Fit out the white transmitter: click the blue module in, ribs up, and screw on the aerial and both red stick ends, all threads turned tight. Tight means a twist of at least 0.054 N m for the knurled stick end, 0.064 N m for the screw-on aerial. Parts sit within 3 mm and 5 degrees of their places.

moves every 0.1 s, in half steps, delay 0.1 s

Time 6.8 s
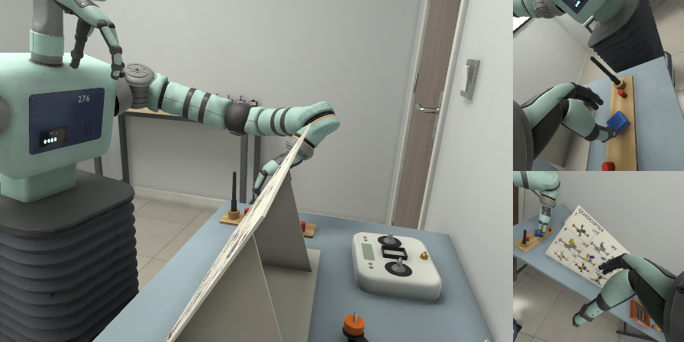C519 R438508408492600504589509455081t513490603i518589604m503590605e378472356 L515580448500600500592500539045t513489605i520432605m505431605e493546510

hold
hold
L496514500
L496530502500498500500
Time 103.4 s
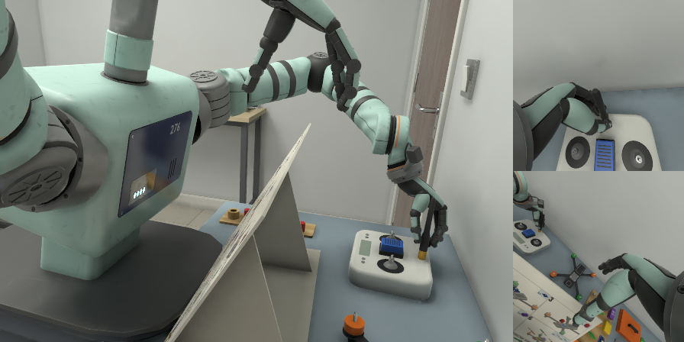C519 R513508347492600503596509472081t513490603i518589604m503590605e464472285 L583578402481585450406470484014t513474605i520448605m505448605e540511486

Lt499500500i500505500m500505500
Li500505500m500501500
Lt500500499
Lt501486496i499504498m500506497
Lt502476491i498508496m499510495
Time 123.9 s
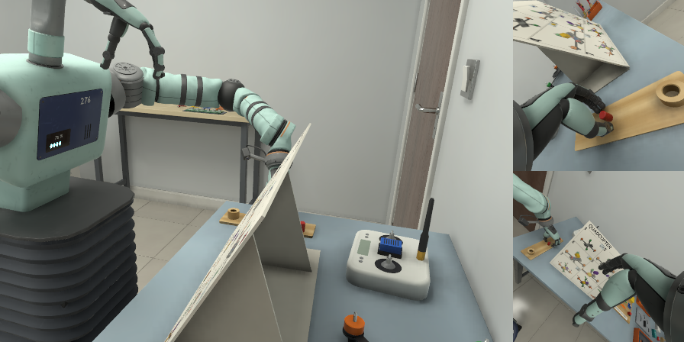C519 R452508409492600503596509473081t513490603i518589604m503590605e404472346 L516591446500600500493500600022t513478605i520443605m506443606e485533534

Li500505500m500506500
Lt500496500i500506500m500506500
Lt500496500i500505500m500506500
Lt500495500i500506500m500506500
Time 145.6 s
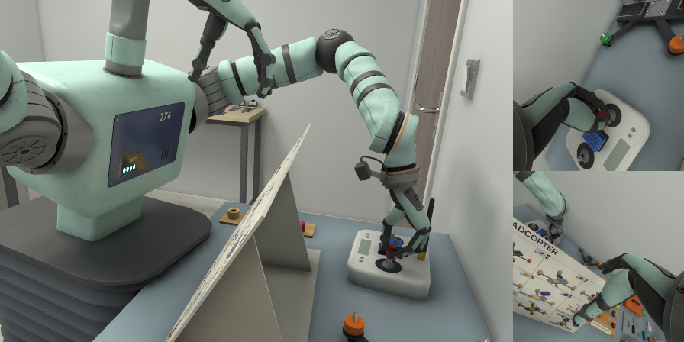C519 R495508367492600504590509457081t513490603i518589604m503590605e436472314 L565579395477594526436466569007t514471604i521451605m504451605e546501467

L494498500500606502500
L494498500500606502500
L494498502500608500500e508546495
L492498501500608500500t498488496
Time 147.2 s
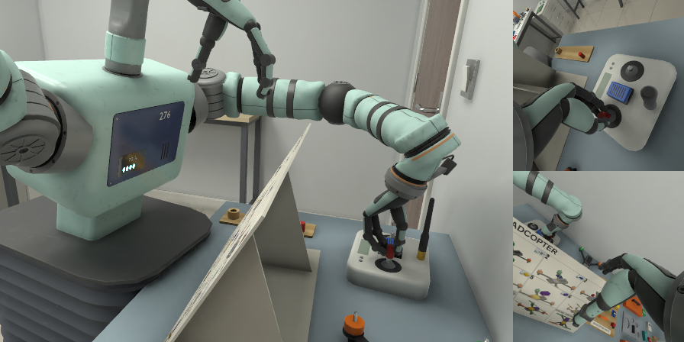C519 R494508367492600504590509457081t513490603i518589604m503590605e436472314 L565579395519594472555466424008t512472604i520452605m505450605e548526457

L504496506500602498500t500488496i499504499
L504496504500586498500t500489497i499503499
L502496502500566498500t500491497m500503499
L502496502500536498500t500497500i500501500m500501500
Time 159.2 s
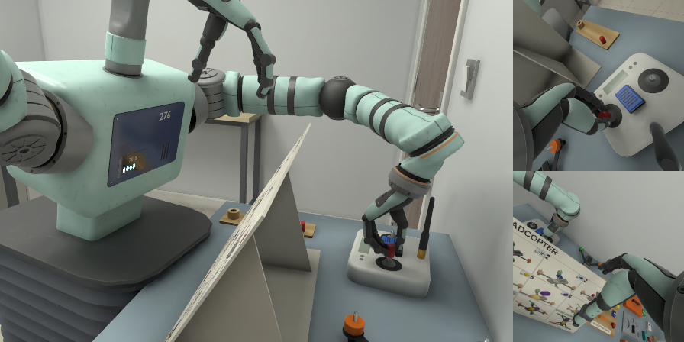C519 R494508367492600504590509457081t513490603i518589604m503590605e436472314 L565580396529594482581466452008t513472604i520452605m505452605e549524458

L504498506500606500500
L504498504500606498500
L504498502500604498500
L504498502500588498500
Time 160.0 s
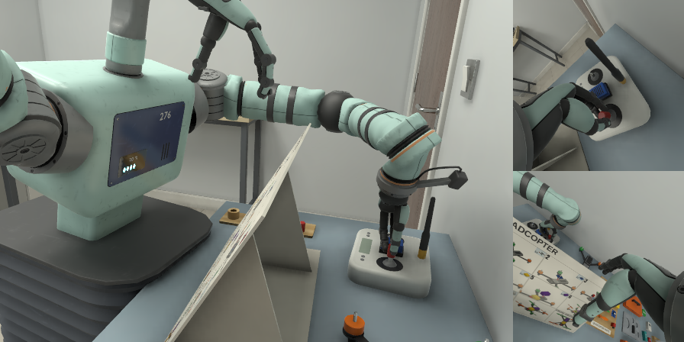C519 R495508367492600504590509457081t513490603i518589604m503590605e436472314 L565580396497594466492466406009t513473604i520451605m505452604e549530460

L498496500500484500500t500502500i499498500m500498500
L496498500500468500500t500503500i500498500m500497500
L496498502500450500500t500504500i500496500m500496500
L494496502500424500500t500502500i500496500
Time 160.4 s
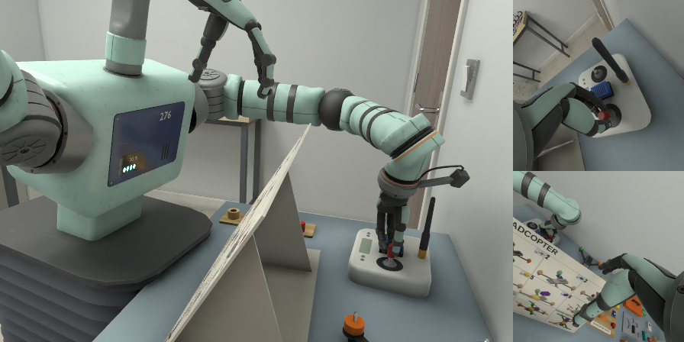C519 R495508367492600504590509457081t513490603i518589604m503590605e436472314 L565580396507594467522466408017t513477604i520447605m505448605e549528459

L492494499498404500500i500496500m500497500
L492494497500396498500m500497500
L494496498500394500500
L496498498500394500500
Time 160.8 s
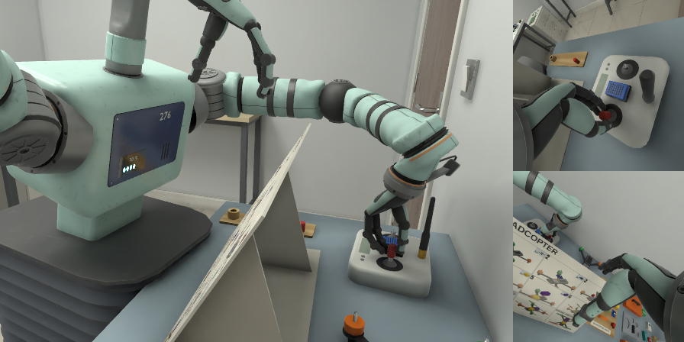C519 R494508367492600504590509457081t513490603i518589604m503590605e436472314 L565580396529594483580466451020t513477604i520444605m505445605e549524458

L496498498500394500500
L498496496498394500500
L498496496498394500500t500501500
L498496498500394500500e503484522
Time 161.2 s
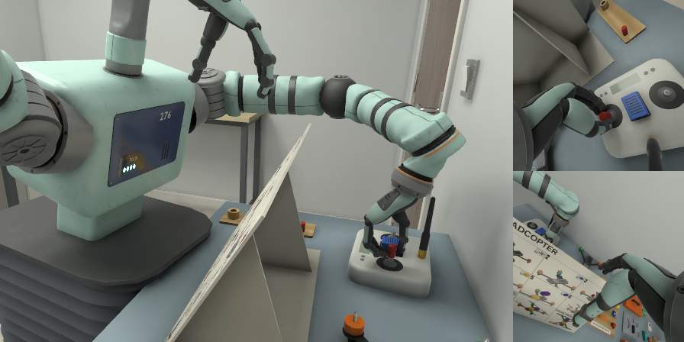C519 R495508367492600504590509457081t513490603i518589604m503590605e436472314 L565580395534594506593466516020t513477604i520444605m505444605e549522462

L500496498500394500500
L502496498498394500500
L502498496498394500500
L502498498498394500500e499468518
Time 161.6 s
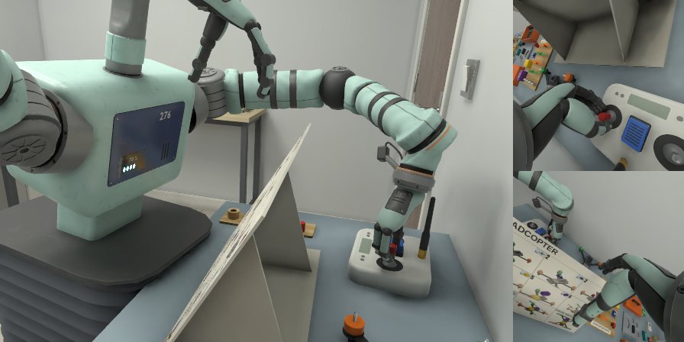C519 R495508367492600504590509457081t513490603i518589604m503590605e436472314 L565580395519594529552465578021t513478604i520444605m505444605e549517468

L502496500498394500500
L504496500500394500500
L504496500500394500500
L502496502498392500500e489454489
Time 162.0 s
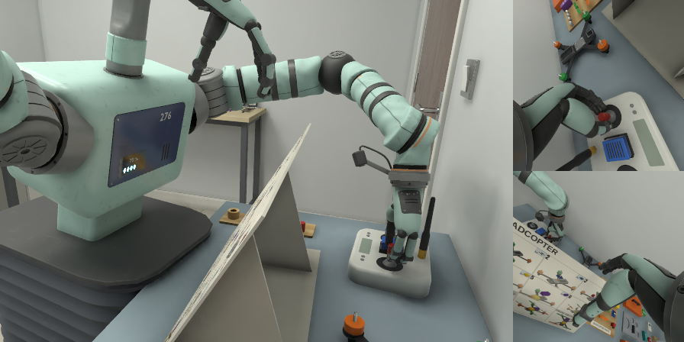C519 R495508367492600504590509457081t513490603i518589604m503590605e436472314 L566580395489594533469465589021t513478604i520444605m505444605e548508470

L502496504498392500500
L502496504500394500500
Re502502498 L502496504500394500500t500498500i500502500m500502500e481456461
L502496504500392500500t500496500i500505500m500504500
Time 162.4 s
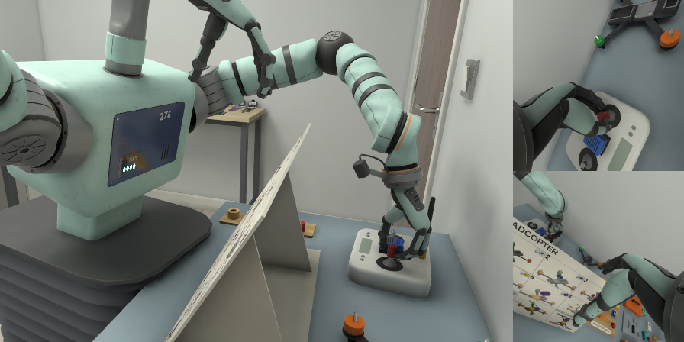C519 R495508367492600504590509457081t513490603i518589604m503590605e436472314 L566580395470594518419465547020t513478604i520444605m505445605e544497465

L500496506500396500500
L500498506500416498500t500497500i500505500m500504500
L500496504500440498500t500497500i500505500m500504500
L498496504500468500500t500497500i500505500m500499500
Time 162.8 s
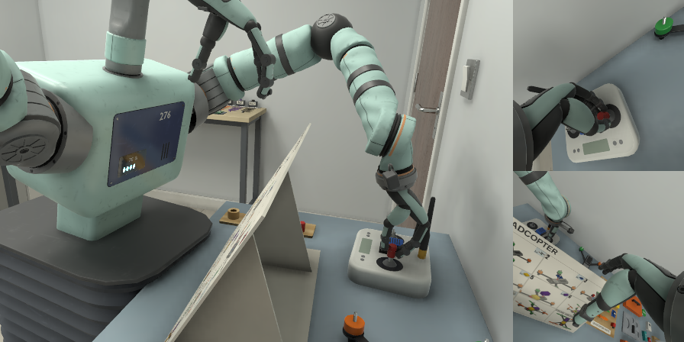C519 R495508367492600504590509457081t513490603i518589604m503590605e436472314 L566580396466594496407466490012t513474604i520450605m505449605e540491457

L498496502500490500500t500499500i500505500
L498498502i499501500m500501500
Lt500494498i499503498m500504499
L496498502500500500500t501488496i498505497m500507498
Lt501489497
L498498502500514500500t501491498
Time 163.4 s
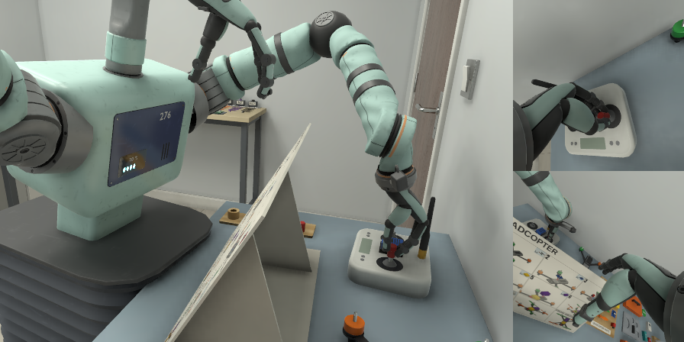C519 R495508367492600504590509457081t513490603i518589604m503590605e436472314 L566580396466594495407466485008t513472604i520452605m505449605e540490456

L498498500500540500500t501490497e509512515
L498498500500568500500t500492497i499504499
L500498500500590500500t500490497i499505499
L498500500500604502500t500489496i499506498m499507497
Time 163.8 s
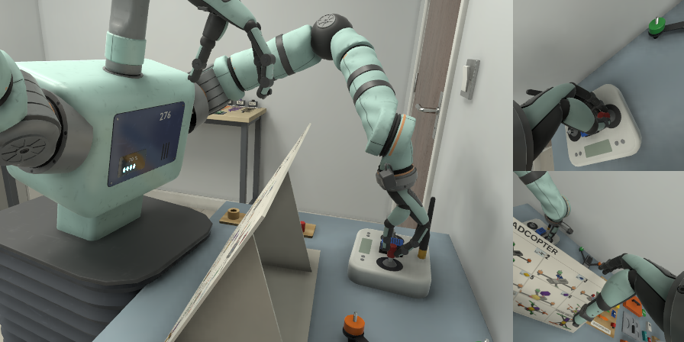C519 R494508367492600504590509457081t513490603i518589604m503590605e436472314 L566580396467594508408466521009t514472604i520452605m505449605e543494462

L498500500500608502500t500487496i499507498
L496498500498606500500e520552529
L496498500498606500500
L496498502500606500500
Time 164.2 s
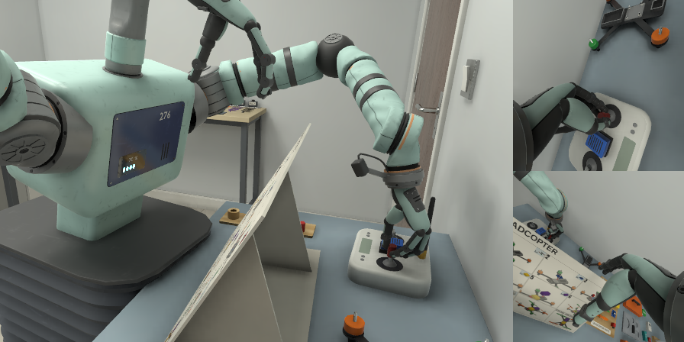C519 R494508367492600504590509457081t513490603i518589604m503590605e436472314 L566580396483594529451466581007t514472604i520453605m504451605e547505470

L496498502500608502500
L494500502500608502500
L494498504500608500500e505538484
L494498506500608500500
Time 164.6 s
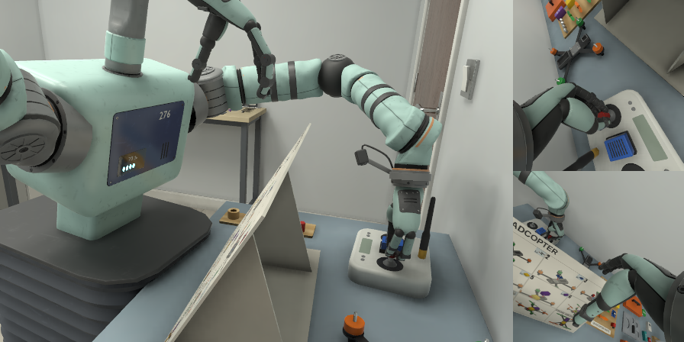C519 R495508367492600504590509457081t513490603i518589604m503590605e436472314 L566580396513594531534466588007t514471604i521453606m504450605e549515470

L494498506502608500500
L496498506502606500500
L496498506502606500500
L495498508500606500500t499488496e498516464
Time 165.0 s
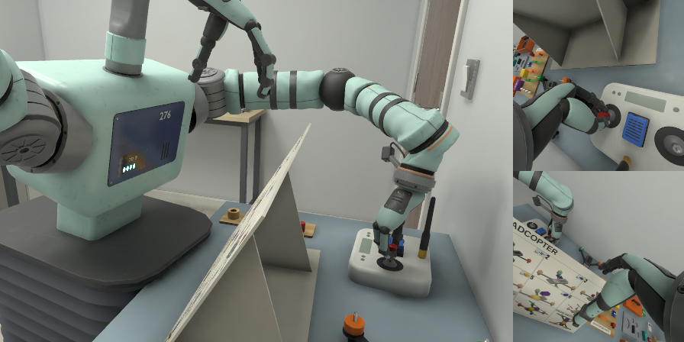C519 R495508367492600504590509457081t513490603i518589604m503590605e436472314 L566580396530594515583466544007t513471604i521453606m504450605e549521464

L497498508500606500500e496512468
L497498508502606500500e496512472
L499498508502608498500e496512476
L500498506500606498500
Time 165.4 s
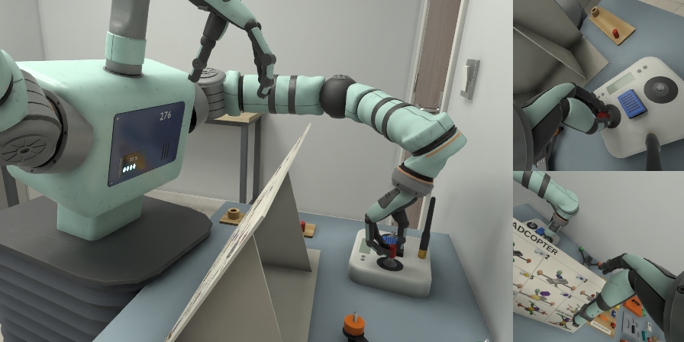C519 R495508367492600504590509457081t513490603i518589604m503590605e436472314 L566580396532594489589466469007t512472604i520454605m504451604e549523459

L502498506500606500500
L502498506500606500500
L504498506500606498500t499487495m501504498
L504498504500596498500t497489496i498505498m501501500
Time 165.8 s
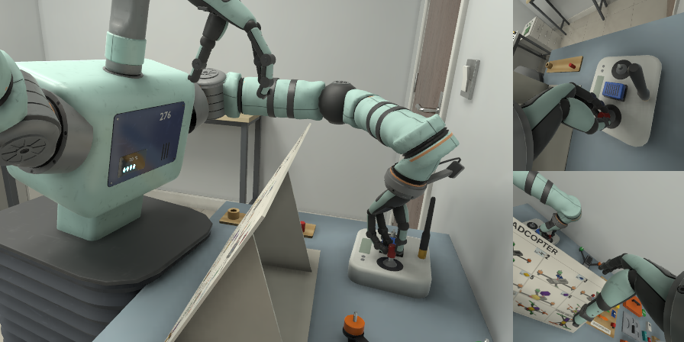C519 R494508367492600504590509457081t513490603i518589604m503590605e436472314 L566580396510594468530466411006t515472604i521453605m504452604e549527459

L504498504500580498500t496491497
L502498504500554500500t494490496i498507497
L502498502500522500500t493489495i498509496m501501499
Lt494487495
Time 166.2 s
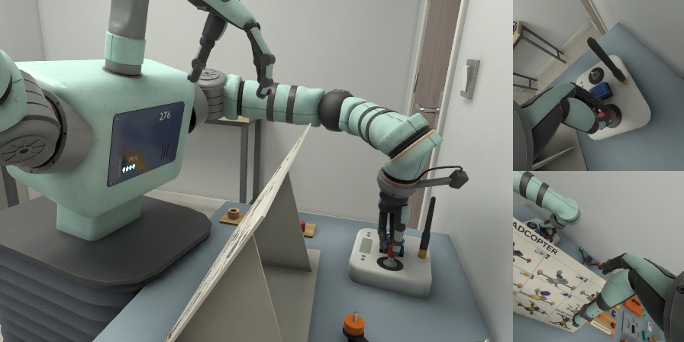C519 R494508367492600504590509457081t513490603i518589604m503590605e436472314 L566580396496594467491466406007t516472604i520452605m504453604e549530460

L500496502
Lt494487495m501500500
Lt497494498i499504499
L500496504498494498500t500501500i500501500m500501500
L500496502498488498500i500499500m500499500
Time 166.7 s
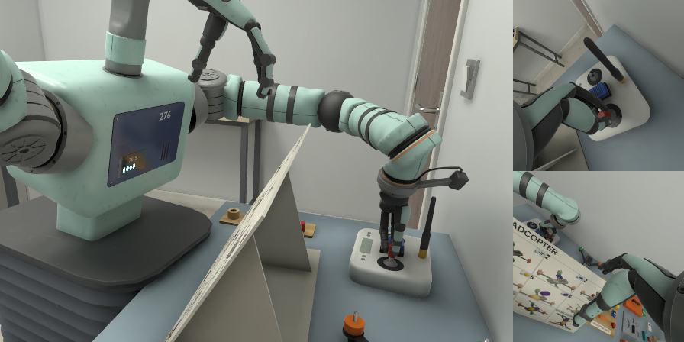C519 R494508367492600504590509457081t513490603i518589604m503590605e436472314 L566580396497594466492466406008t516473604i521451606m505453604e549530460

L498496502500484500500t500501500i500499500m500498500
L498496502500478496500t500501500i500498500m500497500
L496496502499474490500t500502500i500497500m500496500
L494496502501468484500t499507500i500492500m500491501
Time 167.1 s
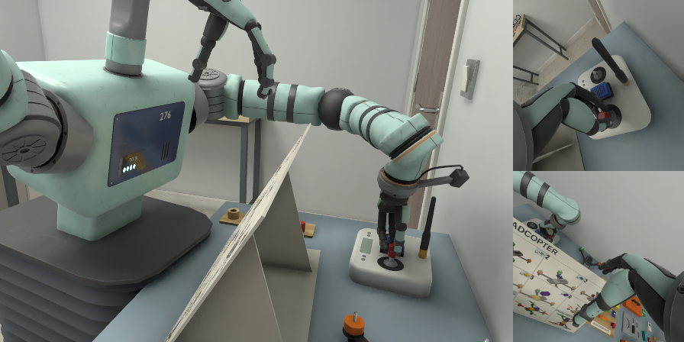C519 R495508367492600504590509457081t513490603i518589604m503590605e436472314 L566580397508594467507466406014t516475604i521448606m505450604e549528460

L492494499503456478500t498507500
L492494497506450472500t498504500m501494501
L492496497510448473500t498501500i499498500m501497500
L492496497512446475500
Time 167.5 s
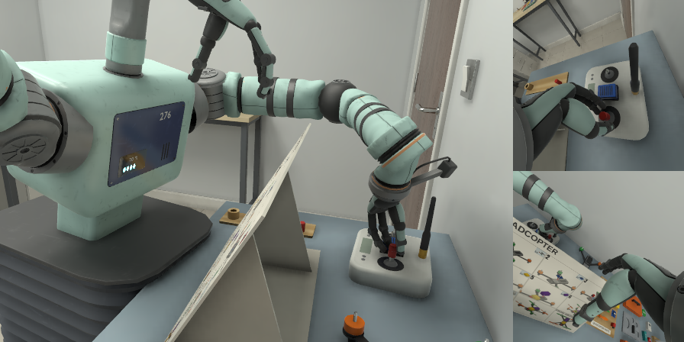C519 R494508367492600504590509457081t513490603i518589604m503590605e436472314 L566579396533592478532467411026t514481604i520442606m505442605e548523455

L494498496514446475500m500499500
L496500496513454479500t500497500i500502500m500501500
L496500498513464485500t500488498i500506499m500505499
L496500500509478491500t500497500i500502500m500501500
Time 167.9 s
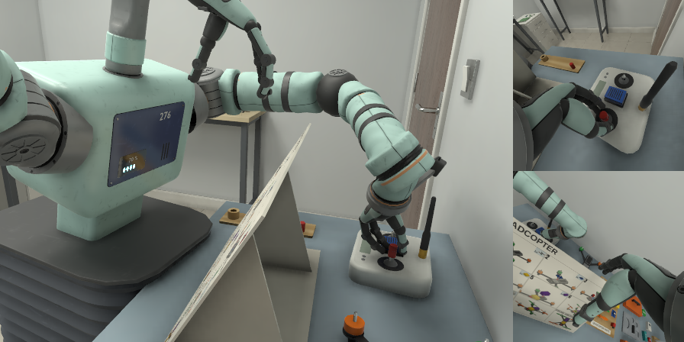C519 R495508367492600504590509457081t513490603i518589604m503590605e436472314 L565580396551586503556469423021t513477604i520444605m505443605e544518444

Lt500489497i499506498m500505498
L498498504500498500500t499504501i500499500m500499501
hold
Lt500506501
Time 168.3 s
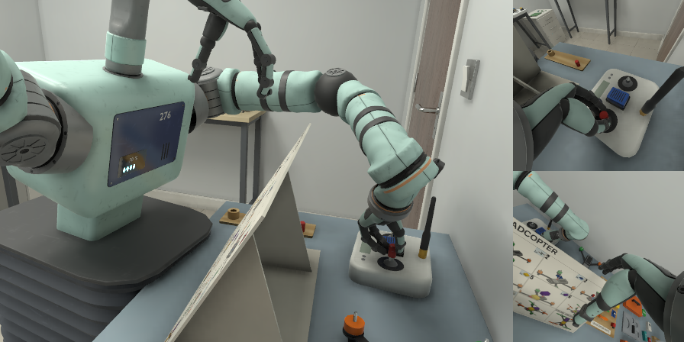C519 R495508367492600504590509457081t513490603i518589604m503590605e436472314 L565580396552585506559469425018t512476604i520445605m506445605e543518443

Lt500502500
hold
L500498502t500499500
Lt500497500i500502500m500503500
Lt500495500i500504500m500505500
Lt500495500i500504500m500506500
